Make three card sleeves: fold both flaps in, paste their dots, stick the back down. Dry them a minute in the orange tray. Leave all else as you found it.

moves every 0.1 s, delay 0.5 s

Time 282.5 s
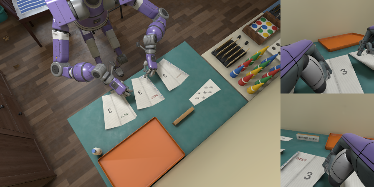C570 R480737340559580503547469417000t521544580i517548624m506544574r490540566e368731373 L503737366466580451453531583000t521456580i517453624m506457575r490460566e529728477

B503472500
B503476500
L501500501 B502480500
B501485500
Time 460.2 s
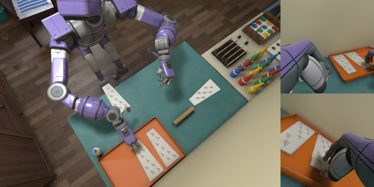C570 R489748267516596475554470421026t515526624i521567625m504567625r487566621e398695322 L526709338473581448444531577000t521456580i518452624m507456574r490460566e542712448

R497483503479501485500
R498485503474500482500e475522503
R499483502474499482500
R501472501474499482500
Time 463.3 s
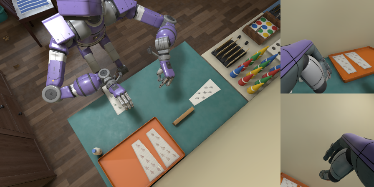C570 R484711311552547429528412462027t515526625i521567625m504568625r487568621e381710326 L526709338473581448444531577000t521456580i518452624m507456574r490460566e542712448

B445494499
B440493499
B435493500
B434493500
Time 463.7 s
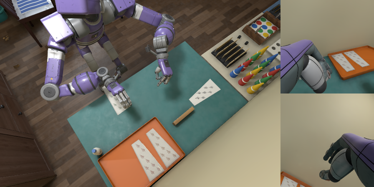C570 R478711317552547429528412462027t515526625i521567625m504568625r487568621e375710333 L520709344472581448444531577000t521456580i518452624m507456574r490460566e536712455

B435493499
B439493499
B444493499
B452494500
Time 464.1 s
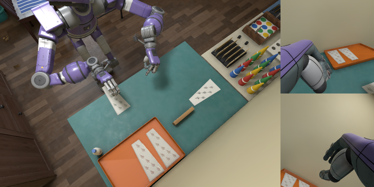C570 R461711336552547428528412462027t515526625i521567625m504568625r487568621e358710351 L502709363472581448444531577000t521456580i518452624m507456574r490460566e519712473

B462496500
B474497500
B487499500
hold
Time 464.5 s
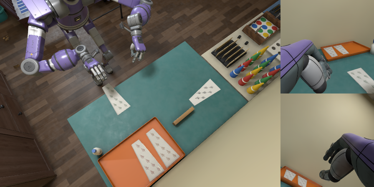C570 R442710355552547428527412462027t515526625i521567625m504568625r487568621e340710371 L484709382472581448444531577000t521456580i518452624m507456574r490460566e502712492

hold
hold
hold
hold
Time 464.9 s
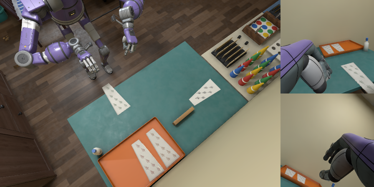C570 R434710364552547428527412462027t515526625i521567625m504568625r487568621e332710380 L476709392473581447444531577000t521456580i518452624m507456574r490460566e493712501

hold
R500504500t500501500i500499500m500499500r500499500
R499523502
R498544504500499500500e496519508
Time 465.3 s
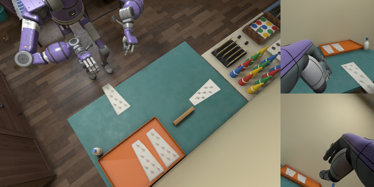C570 R435710364552547428527412462027t515526625i521567625m504568625r487568621e332710379 L477709391472581448444531577000t521456580i518452624m507456574r490460566e494712501

R497554504e496522510
R496556504500499500500e497522511
R497555505e500522511
R498555504500499500500e502521511
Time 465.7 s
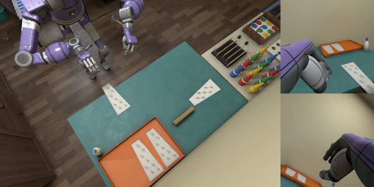C570 R434714364552547428528412462025t515526625i521567625m504567625r487567621e332712380 L477709391472581448444531577000t521456580i518452624m507456574r490460566e494712501

R501553500e505520510
R504545495500499500500e508516508
R511528487e512508504
R516510479e514500499
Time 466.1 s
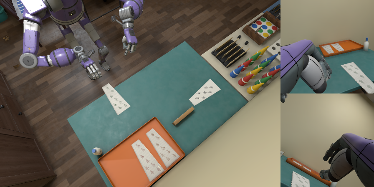C570 R433737366553547429528412462025t515527625i521566625m504567625r487567621e331721385 L476709391472581448444531577000t521456580i518452624m507456574r490460566e494712501

R517500477
R515500481
R508499489
R503499496
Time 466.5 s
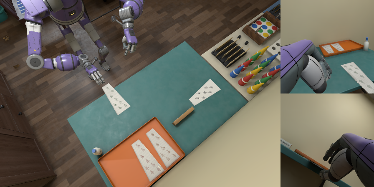C570 R435756364554546430528411463025t515527625i521566625m504567625r487567621e334728388 L476709391472581448444531577000t521456580i518452624m507456574r490460566e494712501

hold
hold
Rt500503500i500497500m500498500r500498500
Rt500506500i500495500m500495500r500496500
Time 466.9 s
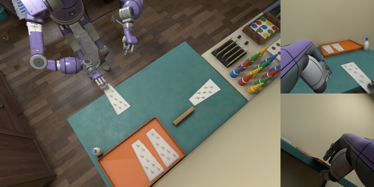C570 R441756356554547430528411463025t515527625i521566625m504567625r487567621e339727387 L477709391472581448444531577000t521456580i518452624m507456574r490460566e494712501

Ri500495500r500496500
Rt500505500i500495500m500495500r500496500
Rt500505500i500495500m500495500r500496500
Rt500505500i500495500m500495500r500496500
Rt500505500i500494500m500495500r500496500
Rt500505500i500494500m500495500r500496500
